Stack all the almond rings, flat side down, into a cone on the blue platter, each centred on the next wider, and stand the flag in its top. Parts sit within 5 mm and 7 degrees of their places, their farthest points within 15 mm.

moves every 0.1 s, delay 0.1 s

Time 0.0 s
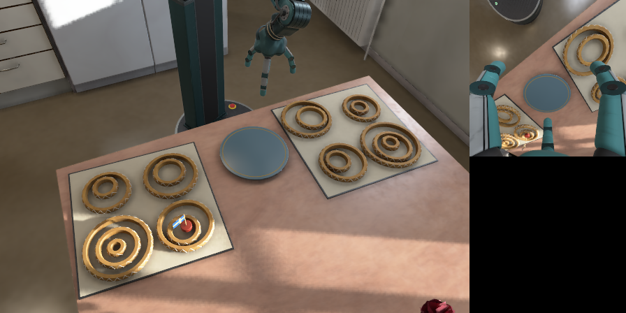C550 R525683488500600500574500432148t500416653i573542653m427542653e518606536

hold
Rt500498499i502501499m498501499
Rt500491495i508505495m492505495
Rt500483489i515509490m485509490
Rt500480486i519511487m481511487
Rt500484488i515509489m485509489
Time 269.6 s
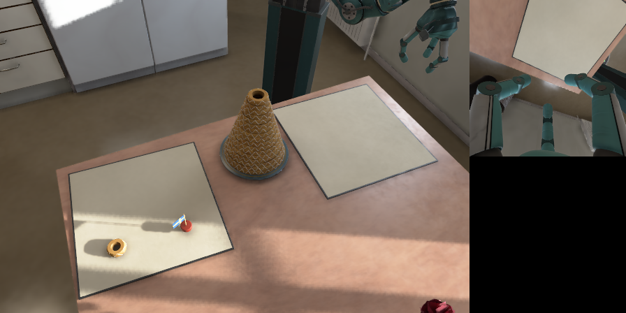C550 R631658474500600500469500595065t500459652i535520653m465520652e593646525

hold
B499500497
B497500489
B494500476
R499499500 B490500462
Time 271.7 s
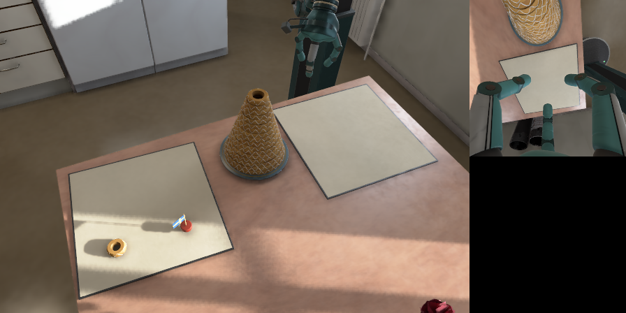C550 R553657468500600500535500594065t500459652i535520653m465520652e556646532

B511500501
B517500500
B523500500
R497500500 B530500500
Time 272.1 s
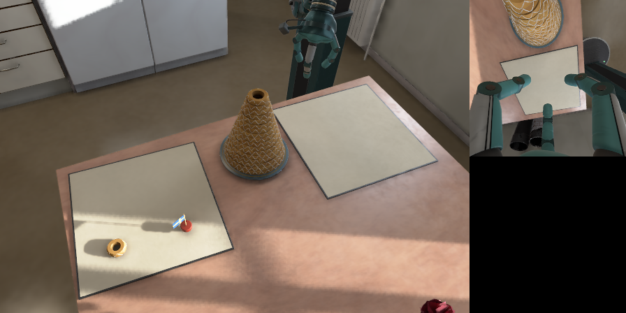C550 R551658467500600500535500594065t500459652i535520653m465520652e553646530

B536500500
B541500500
B546500500
B551500500
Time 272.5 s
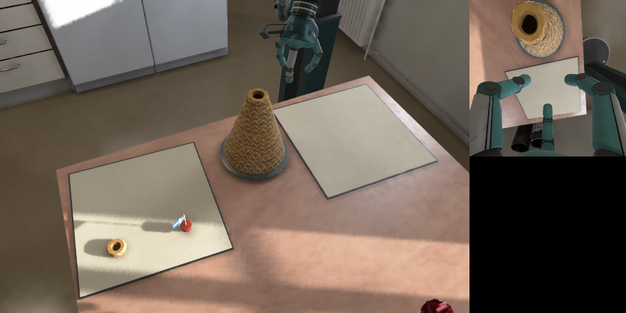C550 R537658461500600500535500594065t500459652i535520653m465520652e539646524

B556500500
B560500501
B563500501
B567500501
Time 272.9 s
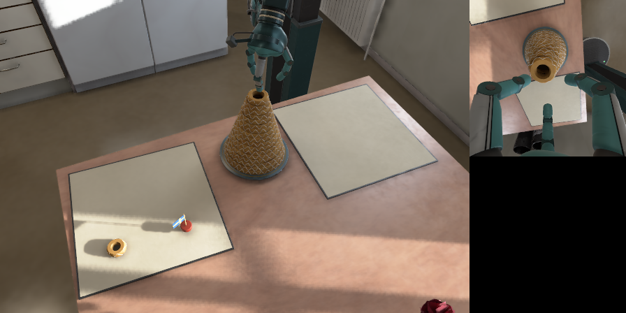C550 R516658451500600500535500594065t500459652i535520653m465520652e518646515

B569500501
B572500502
B573500502
B574500501
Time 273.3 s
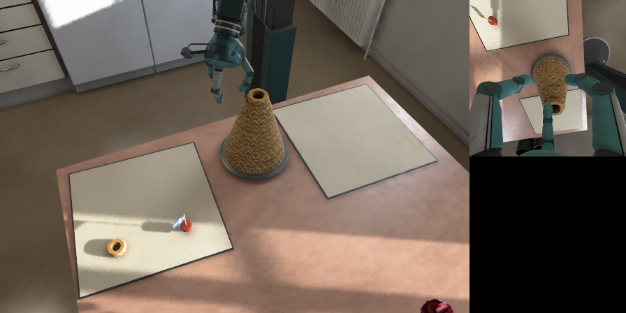C550 R490658439500600500534500594065t500459652i535520653m465520652e492646502

R500500500 B575500501
B575500501
B574500502
B573500501
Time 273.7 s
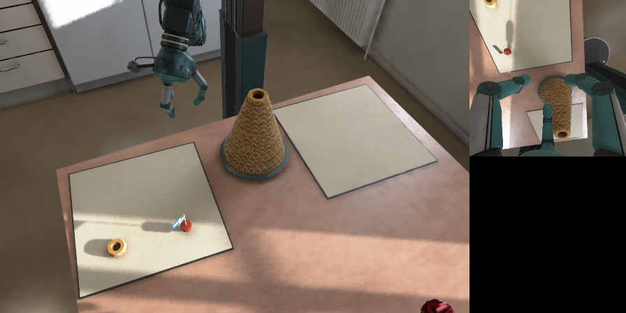C550 R461658426500600500534500594065t500459652i535520653m465520652e463646489

B571500501
B569500501
B566500502
B563500501
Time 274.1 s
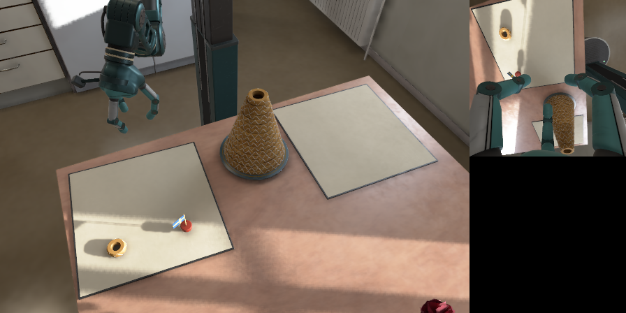C550 R434658413500600500534500594065t500459652i535520653m465520652e435646476

B559500501
B555500501
B550500501
B546500501
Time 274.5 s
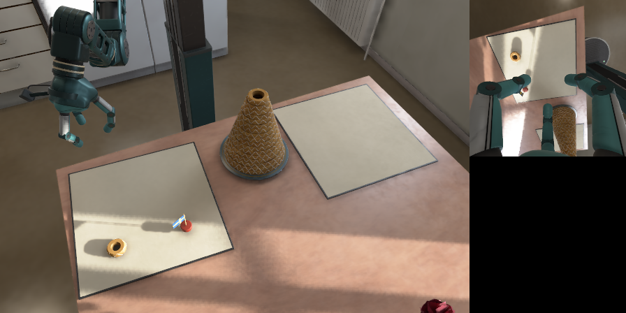C550 R411658402500600500533500594065t500459652i535520653m465520652e412646466

B540500501
B534500501
B528500500
B523500500
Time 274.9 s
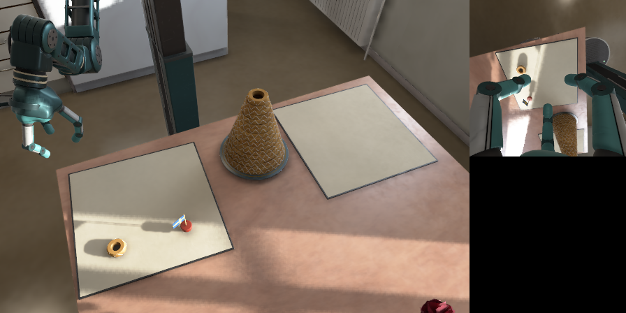C550 R395658394500600500533500594065t500459652i535520653m465520652e397646458

B516500500
B510500500
B504500501
B501500506
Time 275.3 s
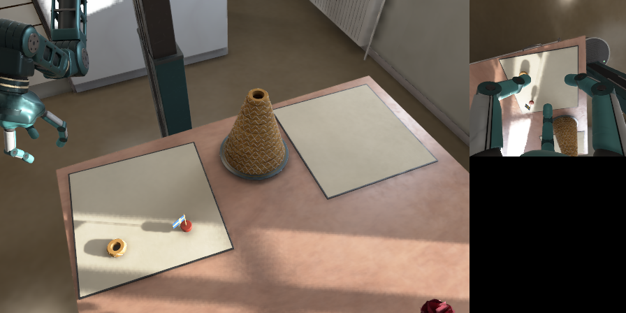C550 R388658391500600500533500594065t500459652i535520653m465520652e390646455

B501500514
B503500525
B505501534
R500501499 B506501543
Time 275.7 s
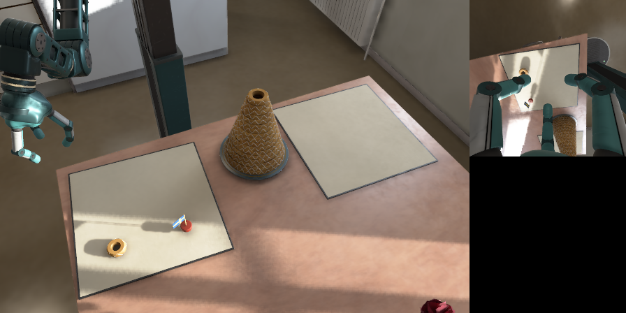C550 R394657391500600500530500596065t500459652i535520653m465520652e392646454

B507501550
R501500500 B508501558
B509501564
B509501570
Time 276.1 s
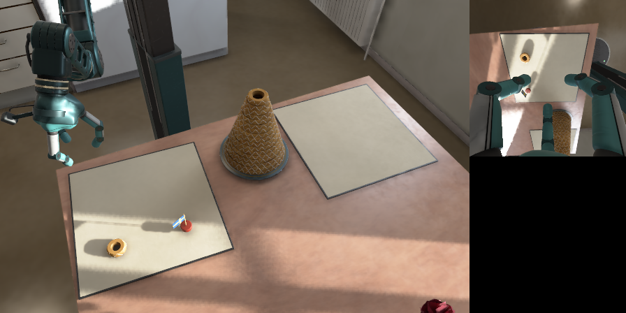C550 R413658390500600500515500599065t500459652i535520653m465520652e402646453

R500500500 B510501575
B510501579
B511501581
B511501582
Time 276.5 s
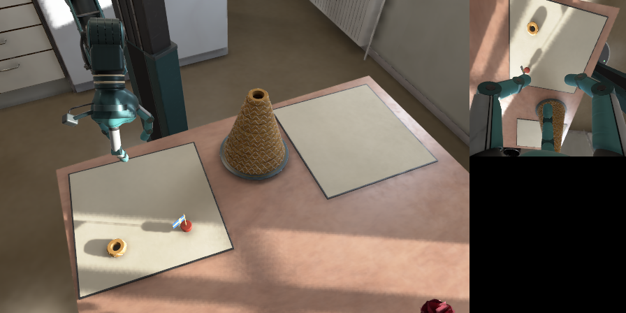C550 R441658394500600500493500600065t500459652i535520653m465520652e417646453

B511501582
B511501581
B511501580
B510501576
